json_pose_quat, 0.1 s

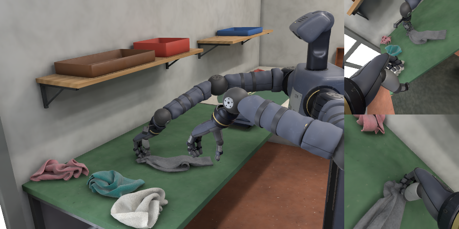R 739 -70 15, 2 -1 -100, 90 -44 2, 0, tips 13 46 120, 21 58 125, 4 59 124, -12 55 122, -28 57 109. L 458 289 193, 0 0 -100, -82 58 0, 52, tips 15 -13 124, 21 -80 125, 4 -80 125, -13 -81 122, -27 -83 109. Base. Camera 479 1228 647, 9 -94 -32, -100 -7 -5
{"right": {"position": [0.739, -0.070, 0.015], "rotation": [0.009, 0.848, 0.529, 0.008], "gripper": 0.000, "thumb": [0.013, 0.046, 0.120], "index": [0.021, 0.058, 0.125], "middle": [0.004, 0.059, 0.124], "ring": [-0.012, 0.055, 0.122], "little": [-0.028, 0.057, 0.109]}, "left": {"position": [0.458, 0.289, 0.193], "rotation": [0.001, -0.459, 0.888, -0.002], "gripper": 0.052, "thumb": [0.015, -0.013, 0.124], "index": [0.021, -0.080, 0.125], "middle": [0.004, -0.080, 0.125], "ring": [-0.013, -0.081, 0.122], "little": [-0.027, -0.083, 0.109]}, "base": [0.000, 0.000, 0.000]}

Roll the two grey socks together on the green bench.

{"right": {"position": [0.738, -0.072, 0.009], "rotation": [0.006, 0.848, 0.529, 0.004], "thumb": [0.020, 0.077, 0.101], "index": [0.020, 0.035, 0.114], "middle": [0.005, 0.048, 0.120], "ring": [-0.012, 0.054, 0.122], "little": [-0.028, 0.056, 0.109]}, "left": {"position": [0.459, 0.289, 0.193], "rotation": [0.000, -0.459, 0.888, -0.001], "thumb": [0.015, -0.014, 0.124], "middle": [0.004, -0.079, 0.125]}}
